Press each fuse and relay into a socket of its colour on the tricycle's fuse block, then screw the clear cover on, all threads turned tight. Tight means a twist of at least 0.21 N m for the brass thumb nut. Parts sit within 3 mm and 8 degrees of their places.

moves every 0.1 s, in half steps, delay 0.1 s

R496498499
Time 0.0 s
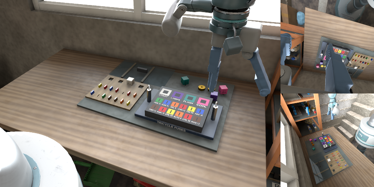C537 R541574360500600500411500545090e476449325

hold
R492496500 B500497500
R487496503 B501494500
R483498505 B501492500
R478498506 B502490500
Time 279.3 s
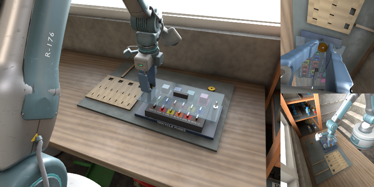C537 R506614422507599509563489577026e474486351

R502498492500566498500
R499498496500536500500
R498498498500516500500
hold
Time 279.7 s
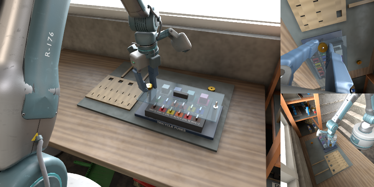C537 R507614421509599506583489554026e473487352

hold
R498498498500502498510
R498498498500502498509
hold
hold
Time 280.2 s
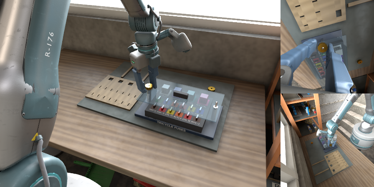C537 R507614422509599506584489553036e473487352

R496496497
R498492498
R500486500500498500500
R502472500500488500500
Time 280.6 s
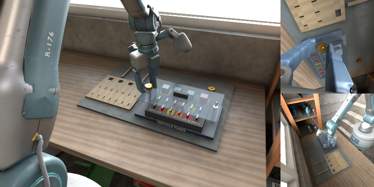C537 R507614422510599506584488553035e473486352

R512460502500474500500
R533466507500448500500
R558480514500426502500
R578490518498414502500
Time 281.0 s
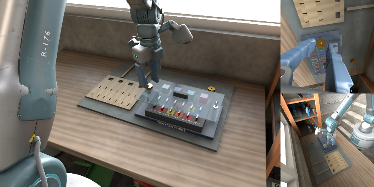C537 R511608423508599508568488573035e476486350

R587492522500412502500
R590494521500410500500
R592496521500410500500
R592498521500412498500
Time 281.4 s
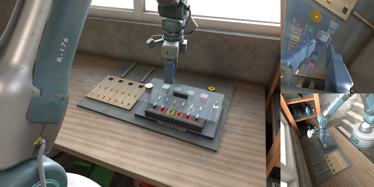C537 R529607428501600510512490599035e487493354

R592500521500412500500
R590506521500412500500
R588514520500412498500
R580524517500412498500
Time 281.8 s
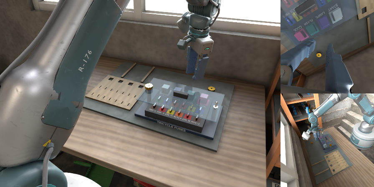C537 R548608433495600507452491587035e500507360

R570530515500410498500
R555540511502410498500
R539544508502412498500
R522546503500412498500
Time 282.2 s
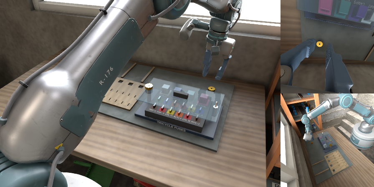C537 R562615436492600504409491541035e509522365

R510542500500412498500
R502536498500418498500
R498526498500430498500
R496512499500458498500
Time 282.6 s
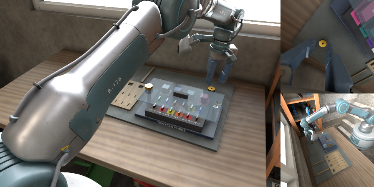C537 R564624436492600499402492483035e511530368

R496502499500484498500
hold
R498496498500500500500
hold
